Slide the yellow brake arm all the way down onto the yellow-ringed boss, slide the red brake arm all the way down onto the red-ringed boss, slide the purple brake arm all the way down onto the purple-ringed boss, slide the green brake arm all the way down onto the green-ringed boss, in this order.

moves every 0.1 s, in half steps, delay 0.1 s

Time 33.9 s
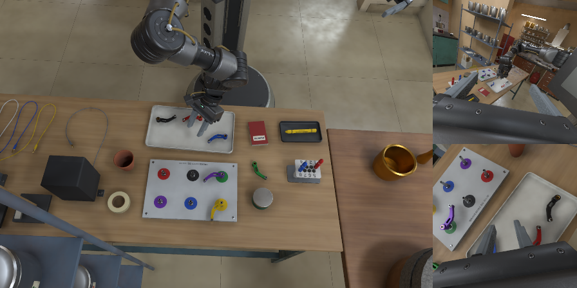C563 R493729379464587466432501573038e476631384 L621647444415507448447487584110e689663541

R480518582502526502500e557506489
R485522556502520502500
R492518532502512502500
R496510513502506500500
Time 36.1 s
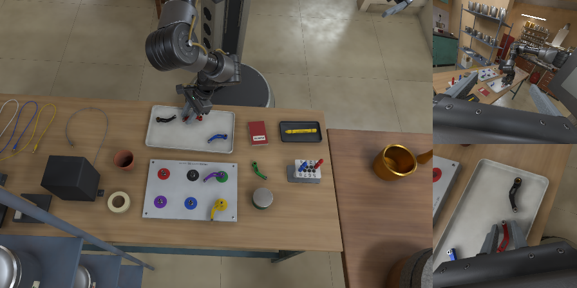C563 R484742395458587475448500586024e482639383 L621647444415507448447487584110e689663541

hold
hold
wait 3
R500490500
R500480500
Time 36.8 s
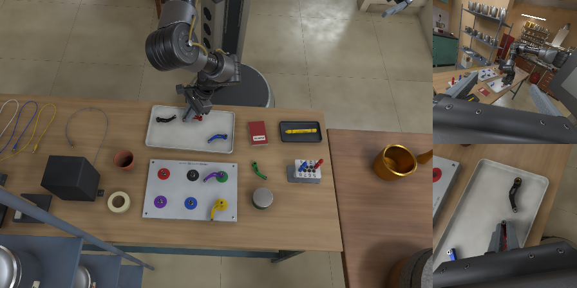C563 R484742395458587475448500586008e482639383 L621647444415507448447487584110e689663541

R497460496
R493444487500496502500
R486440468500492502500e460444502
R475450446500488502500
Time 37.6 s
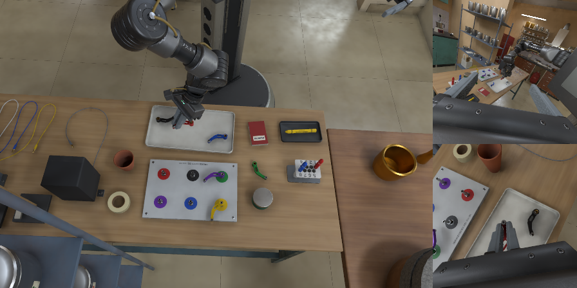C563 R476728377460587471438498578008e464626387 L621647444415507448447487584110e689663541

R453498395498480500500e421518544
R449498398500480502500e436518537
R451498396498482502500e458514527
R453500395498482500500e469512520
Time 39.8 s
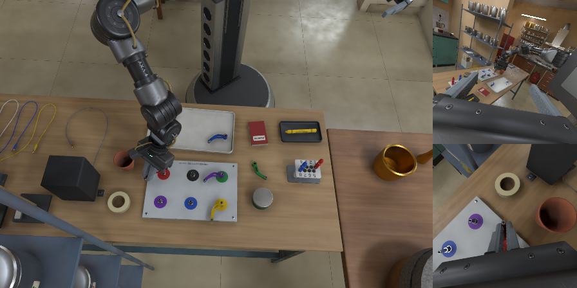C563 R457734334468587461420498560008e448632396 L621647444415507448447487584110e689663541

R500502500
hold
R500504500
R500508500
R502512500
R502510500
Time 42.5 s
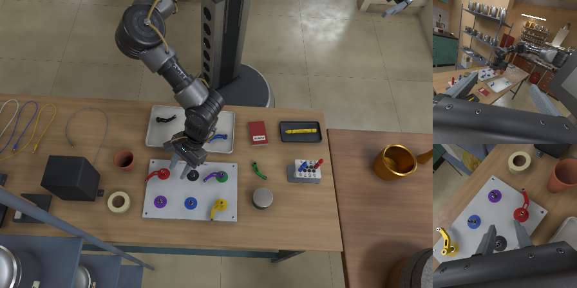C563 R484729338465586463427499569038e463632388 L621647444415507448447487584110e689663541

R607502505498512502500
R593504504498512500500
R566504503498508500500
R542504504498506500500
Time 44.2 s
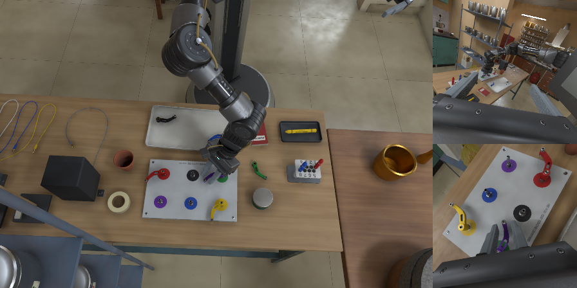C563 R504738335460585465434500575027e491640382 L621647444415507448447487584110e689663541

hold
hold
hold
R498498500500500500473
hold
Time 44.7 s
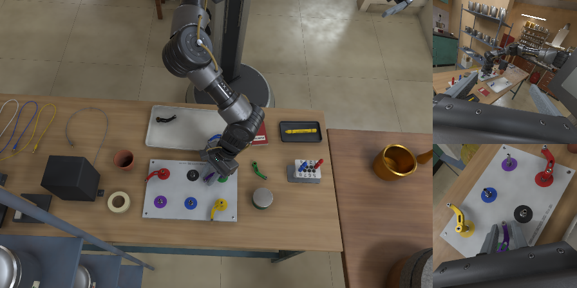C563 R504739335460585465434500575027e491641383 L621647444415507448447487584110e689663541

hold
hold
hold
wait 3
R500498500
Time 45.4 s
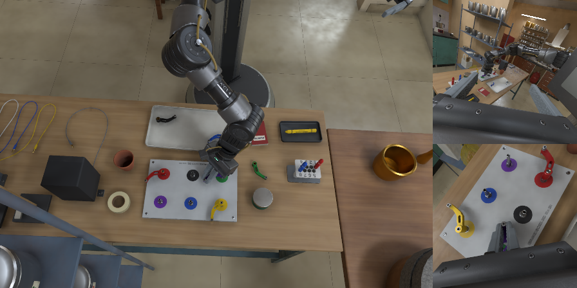C563 R504739335460585465434500575008e491641383 L621647444415507448447487584110e689663541

R500492500
R500488500502500498500
R500484500
R500482500
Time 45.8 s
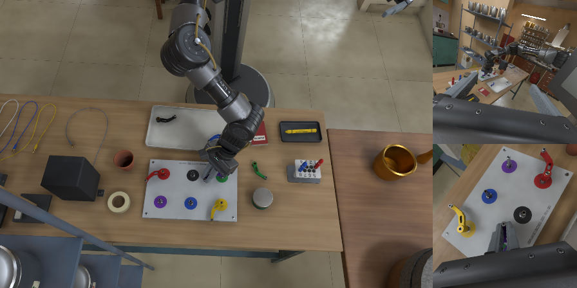C563 R504737335461585466434500575008e490640383 L621647444415507448447487584110e689663541

R500478500
R502476500
R500476500
R493480495500496500500
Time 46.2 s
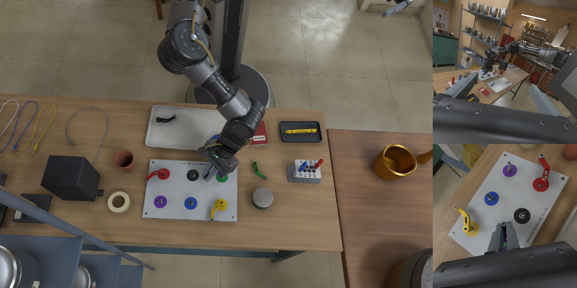C563 R504733335461586466434500575008e488638382 L621647444415507448447487584110e689663541

R483484487500488500500
R467486476500478500500
R452488465498470500500e438476508
R438492455498466500500
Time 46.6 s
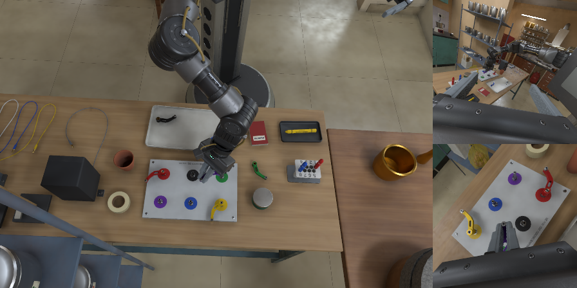C563 R499730332465585462426500568008e483635383 L621647444415507448447487584110e689663541

R433496452498462500500
R433498450498462502500
R431498449498460502500
R431498449498460500500
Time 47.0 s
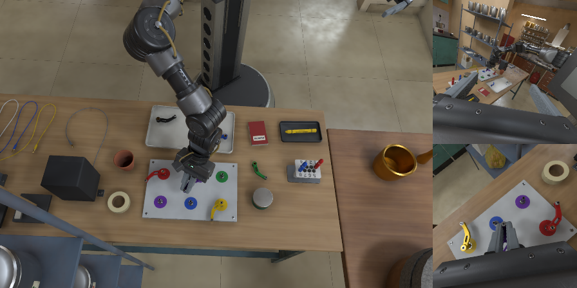C563 R486729322475585453411499547008e469632386 L621647444415507448447487584110e689664540

R433500450498460500500
R433500450498460500500
R433502452498460500500
R438504455498464500500
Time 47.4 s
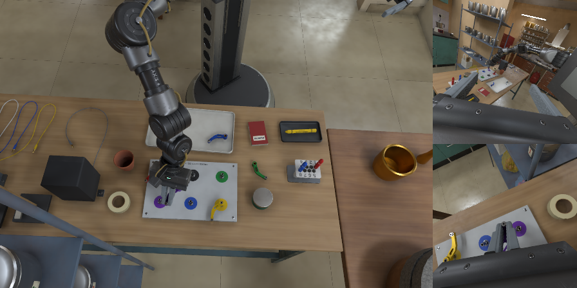C563 R473729311488584448402499521008e458632390 L621647444415507448447487584110e689664541

R445508462498468502500
R462514473498476502500e497528505
R476518482498484500500
R488516492
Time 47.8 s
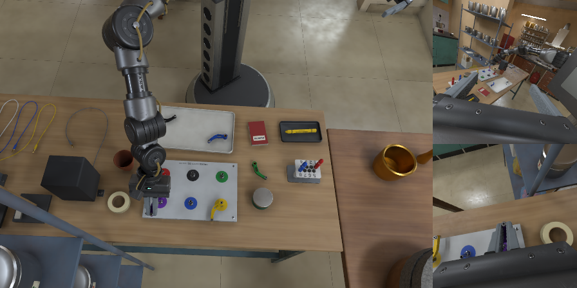C563 R463731304498584446400497500008e455635392 L621647444415507448447487584110e689663541

R498510498
R500504500500500500500
hold
hold
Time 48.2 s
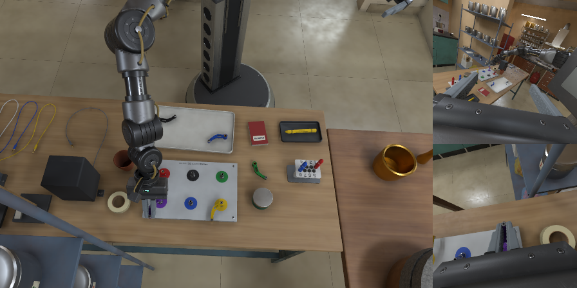C563 R462733304499584445400498499008e456638392 L621647444415507448447487584110e689663541

hold
R500502502
R500504502
R500506500
R500504500
R500504500
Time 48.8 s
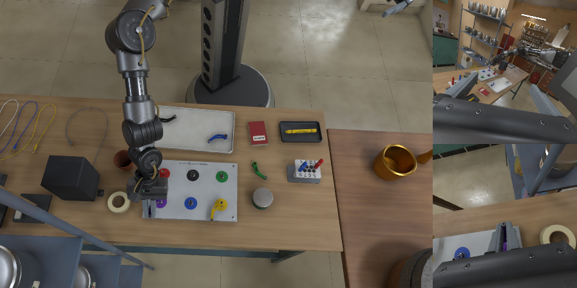C563 R462734304499584445400498499008e456639392 L621647444415507448447487584110e689663541

hold
R500502500
hold
R500502502
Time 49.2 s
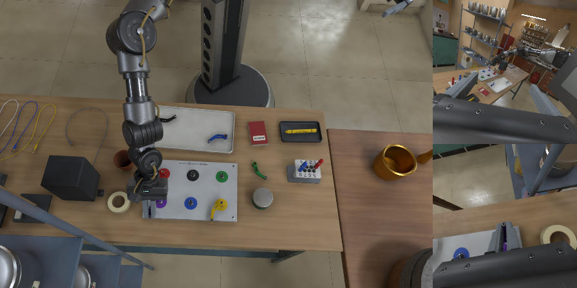C563 R462735304499584445400498499008e456639392 L621647444415507448447487584110e689663541

R500502502
R500506502
R500508502
R500510502502498500500
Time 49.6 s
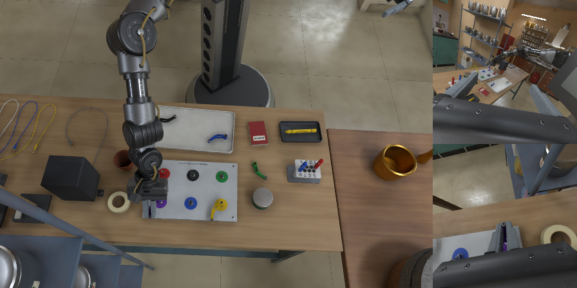C563 R462736304499584445400498499008e457640392 L621647444415507448447487584110e689663541

R500514502
R500516502502500500500
R500514502
R500510502
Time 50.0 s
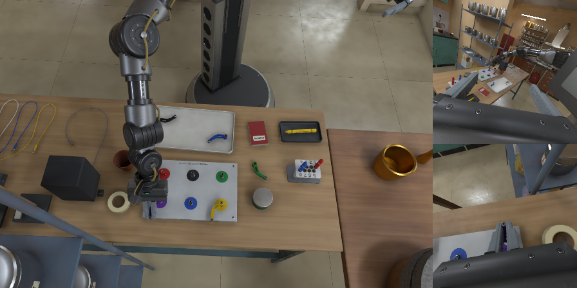C563 R462738304500584446400499498008e458641392 L621647444415507448447487584110e689663541

hold
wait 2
R500500500500500500500
hold
hold
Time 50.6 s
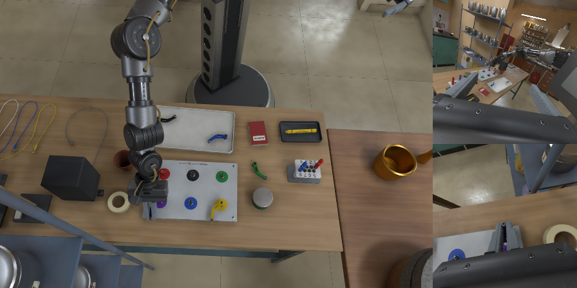C563 R462739304500584446400499498008e459642392 L621647444415507448447487584110e689663541

hold
R500500500500500500519
hold
hold
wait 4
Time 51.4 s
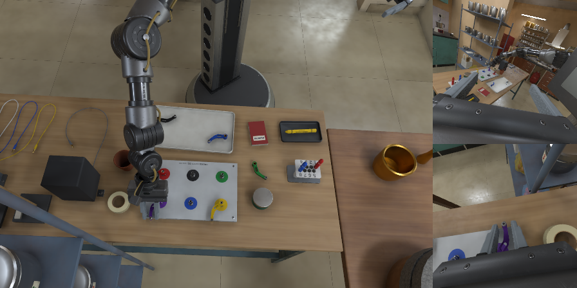C563 R462739304500584446400499498027e459642392 L621647444415507448447487584110e689663541

R501494504
R502486510500498500511
R510472518500496500500
R522458526500490500500
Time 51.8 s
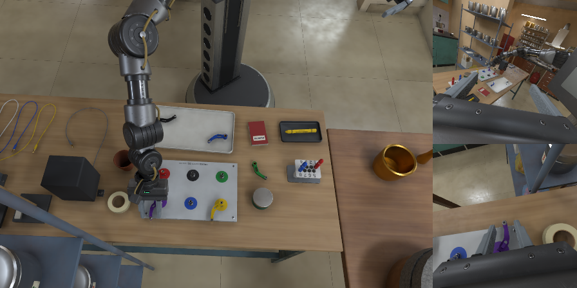C563 R462737305500584446400499498038e457641392 L621647444415507448447487584110e689663541

R547456531500482500500
R573466537502474502500
R596482540502468500500
R604494542502466500500
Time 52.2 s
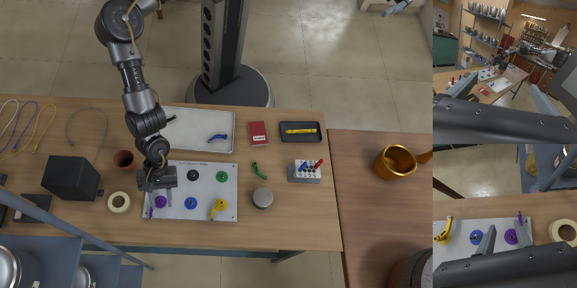C563 R473729312507585447401498484038e450634395 L621647444415507448447487584110e689663541

R609500546502466500500
R611500545502466500500
R609500546502468500500e524492485
R609500546502468500500
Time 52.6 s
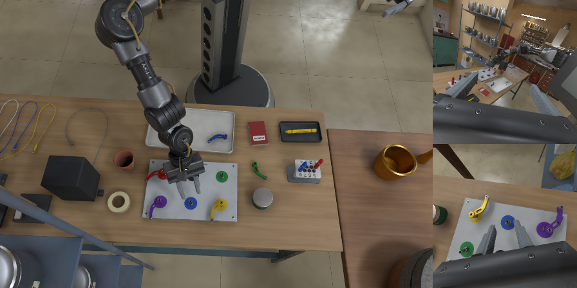C563 R495729321519585451408498461038e450632394 L621647444415507448447487584110e689663541

R611500547502466500500
R609502547502466500500
R607502548502466500500
R607500548502466500500
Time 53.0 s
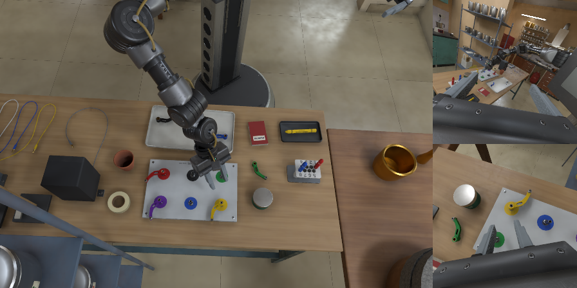C563 R517729330530586458419499441038e456632391 L621647444415507448447487584110e689663541

R607500548502466500500e551498478
R605502544502466500500e553500479
R594510540502470498500e551504482
R578518535500474498500
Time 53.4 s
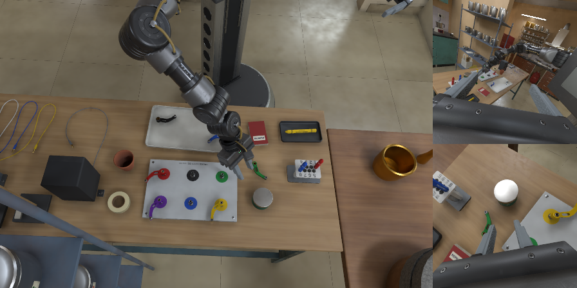C563 R539730339539586467436500424038e466632387 L621647444415507448447487584110e689663541

R554522526500480500500
R531518514500486500500
R513512505
hold
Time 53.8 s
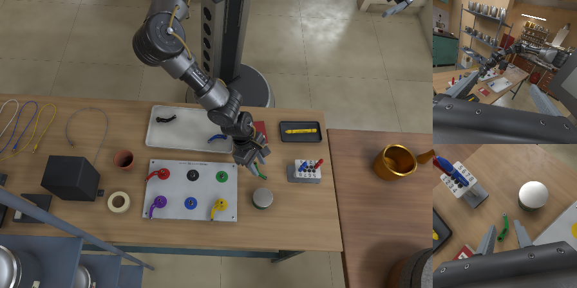C563 R549734344543586472446500416038e474634385 L621647444415507448447487584110e689663541

R500500500
R498500500
hold
R500502498500500500489
R503508495
R507516493
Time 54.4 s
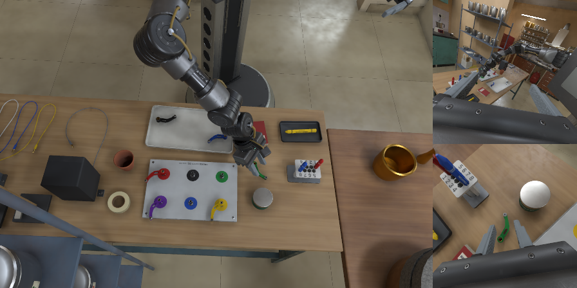C563 R549735344543586472446500416038e475635384 L621647444415507448447487584110e689663541

R512526489
R516532489502502500500
R516532489
R513526491
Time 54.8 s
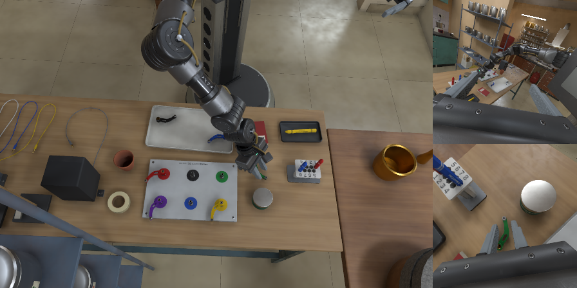C563 R551740342543586472445501416027e479638384 L621647444415507448447487584110e689663541

R509518494
R505510497
R502504498
hold
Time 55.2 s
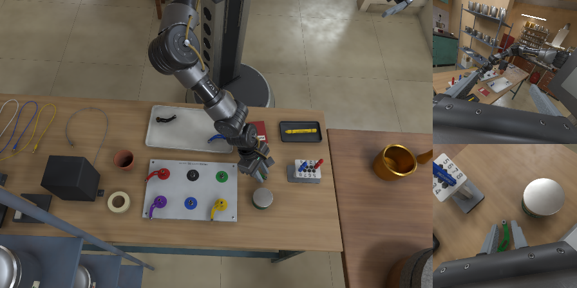C563 R553743340543586472445501416027e483642384 L621647444415507448447487584110e689663541

hold
R500500500500500500473
hold
hold
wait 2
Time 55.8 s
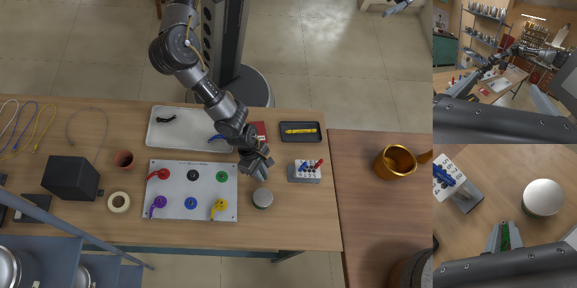C563 R553743340543586472445501416011e483642384 L621647444415507448447487584110e689663541

hold
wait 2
R500492500
R500482500
R498466500
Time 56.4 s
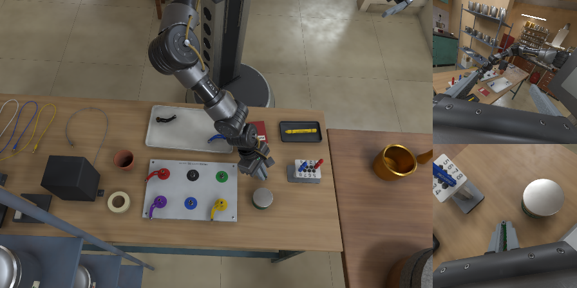C563 R553743340543586472445501416008e483641384 L621647444415507448447487584110e689663541

R493452497498502500500
R482442493498506500500
R466442484500510500500
R442456475500512500500
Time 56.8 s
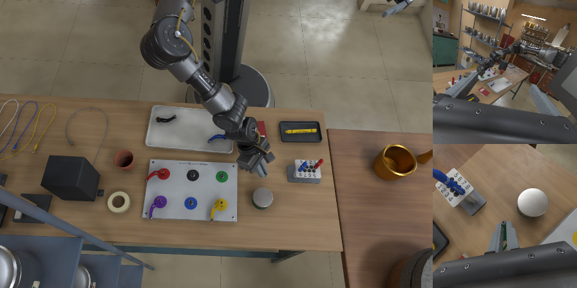C563 R551733339542586470443500418008e479636384 L621647444415507448447487584110e689663541

R422474467498516500500e449478512
R411490463498518500500
R408498459498518500500
R415506464498514502500
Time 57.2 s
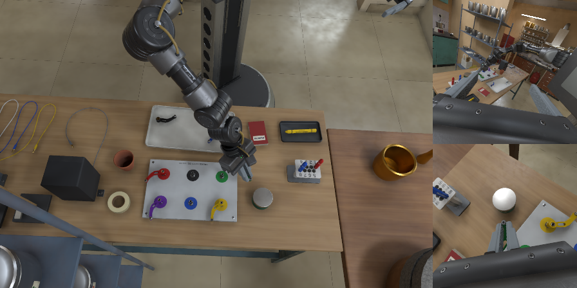C563 R535728332538586465434499425008e469631386 L621647444415507448447487584110e689663541

R429510469498512500500
R453516481498508500500
R471518487498506500500
R491514496
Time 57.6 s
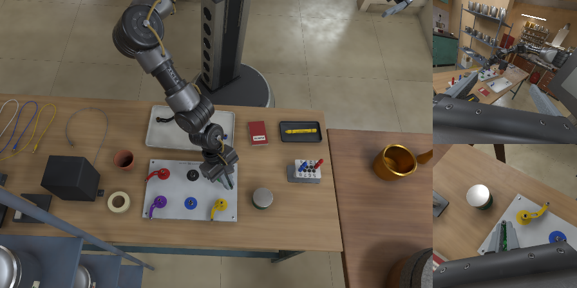C563 R522731327535585462429498430008e462633389 L621647444415507448447487584110e689663541

R498508498
hold
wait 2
R500502500
R500506500
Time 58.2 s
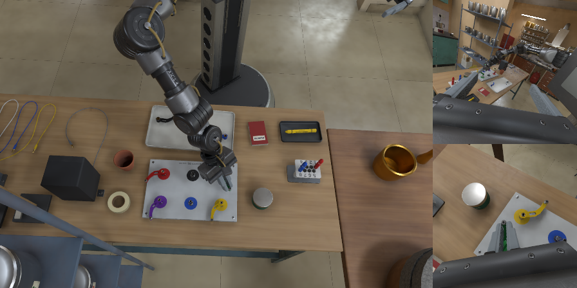C563 R522732327535585461428498431008e462634389 L621647444415507448447487584110e689663541

R500508502
R500506502
R500504500500502500500
hold
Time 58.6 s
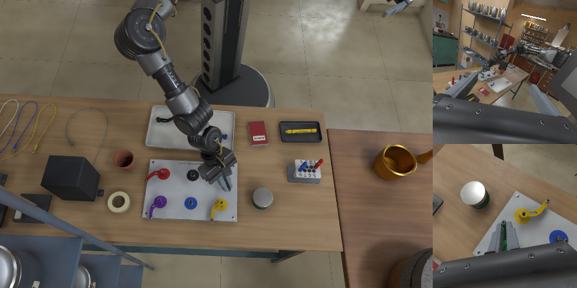C563 R522734327535585461428498430008e463635388 L621647444415507448447487584110e689663541

R500502500
hold
R500504502
hold
R500508502502500500500
R500512502
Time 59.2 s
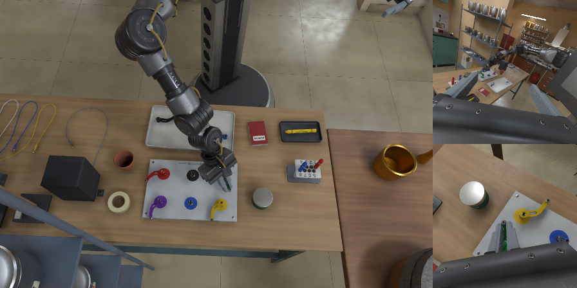C563 R522734326535585461428498431008e463635388 L621647444415507448447487584110e689663541

R500500500500500500500
R500492502
R500490502500500500500
hold
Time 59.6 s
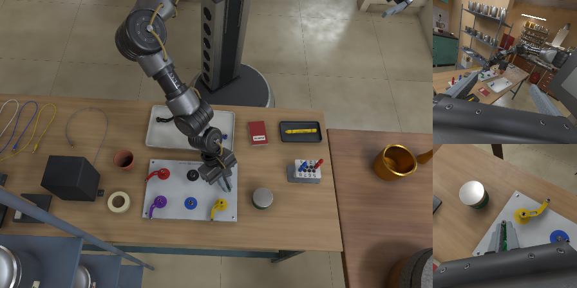C563 R522734326535585461428498431008e463635388 L621647444415507448447487584110e689663541

hold
hold
hold
R500498502496500501500
R500496502492500502500
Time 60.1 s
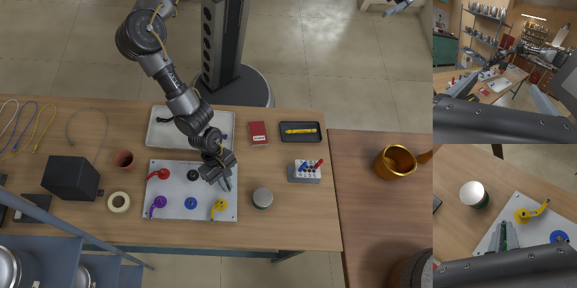C563 R522734326535585461428498431008e463635388 L621647444415507448447487584110e689663541

R500496502492500500500
hold
R500502502
hold
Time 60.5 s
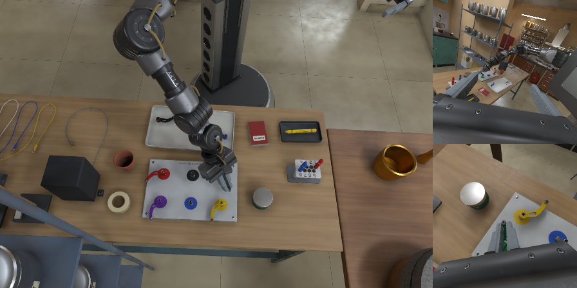C563 R522734327534584457428494431008e462635389 L621647444415507448447487584110e689663541

R500506502
R500508502
R500510502
R500514502
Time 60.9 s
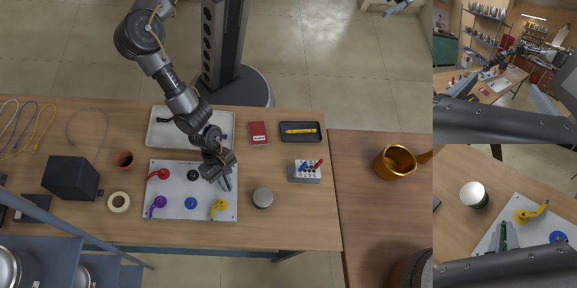C563 R522734326535584457428495431008e462636389 L621647444415507448447487584110e689663541

R500516502502500502500
R499514504
R500494502500500500500
hold
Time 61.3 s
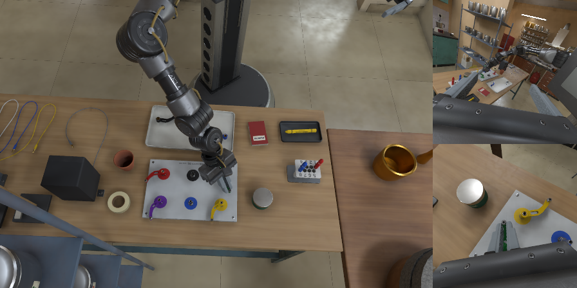C563 R522737326534584458428495431008e464637388 L621647443415507448447486584110e689663541

hold
hold
hold
hold
hold
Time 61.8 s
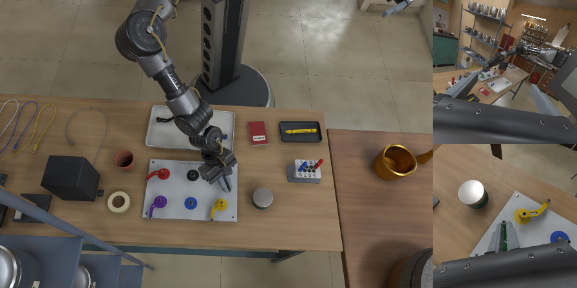C563 R522735326534584458428494431008e463636389 L621647444415507448447487584110e689663541

R499496504494502499500
R499496504492502500500
R499500504
R500498502500500500500
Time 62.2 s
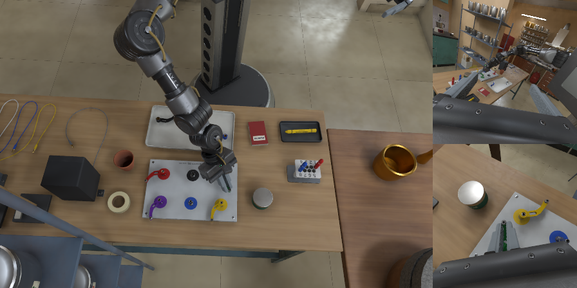C563 R522735326534583455427492432008e462636389 L621647443415507448447486584110e689663541

hold
hold
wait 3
R501498504496500499500
R501496504490500500500
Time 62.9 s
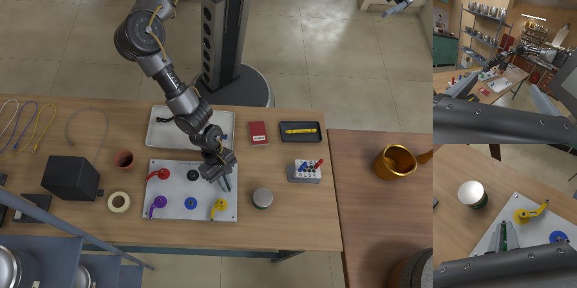C563 R522735326534583455427492432008e462636389 L621647443415507448447487584110e689663541

R501496504490500500500
R501498504
R501502504
R501506504
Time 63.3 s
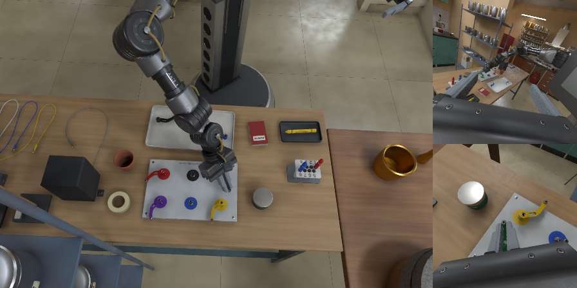C563 R522735326533581452427489432008e461637389 L621647443415507448447486584110e689663541

R501508504
R501512504
R500498502
hold
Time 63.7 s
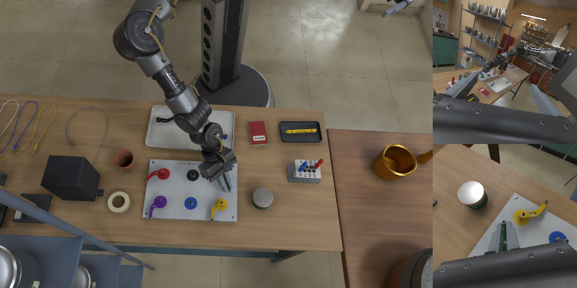C563 R522736326534581451428489432008e462637389 L621647444415507448447487584110e689663541

R500492502
hold
hold
hold
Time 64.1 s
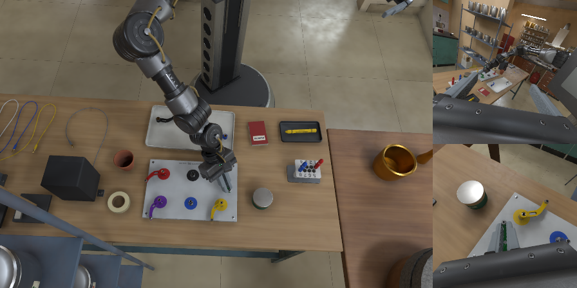C563 R522736326534581451427489432008e461637389 L621647443415507448447486584110e689663541

R501492504496500501500
R500492502492500500500
R500494502
R500498502
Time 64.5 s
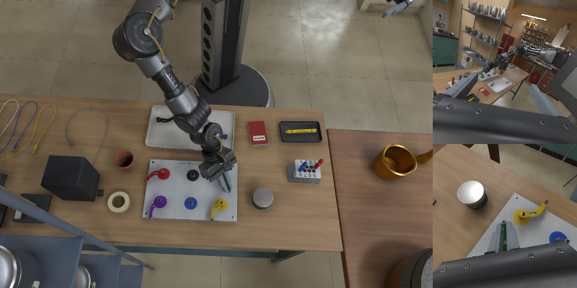C563 R522736326534580450428488432008e461638390 L621647443415507448447486584110e689663541

R500500502
R502504502
R500508502
R500512502
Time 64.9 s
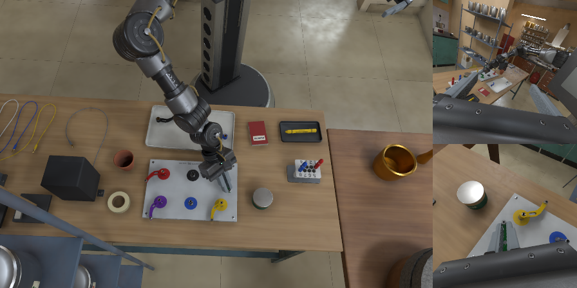C563 R522736326534579449428487432009e461638390 L621647444415507448447487584110e689663541

hold
hold
R500506502
hold
